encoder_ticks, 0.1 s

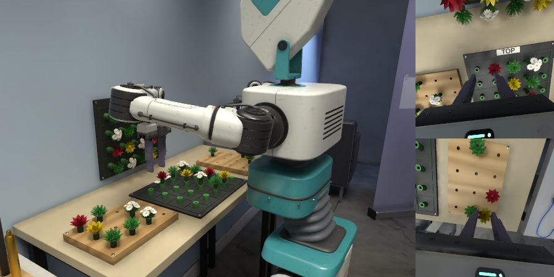R joints 82 78 -74 114 92 -98 30, 384 -383 107, 0 0 -100, 10 -100 0, 37. L joints 101 25 -99 85 100 -87 64, 507 110 107, 0 0 -100, 10 -100 0, 53. Torso joints 364. Base. Camera -281 837 489, 58 -77 -25, -80 -60 0
2977,2938,1211,3347,3094,932,2391,37,3192,2336,925,3016,3182,1061,2780,53,364,0,0,2048

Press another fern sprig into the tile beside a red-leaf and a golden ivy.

3023,2845,1173,3323,3096,923,2462,35,3205,2414,917,3066,3184,1056,2752,53,363,0,0,2048
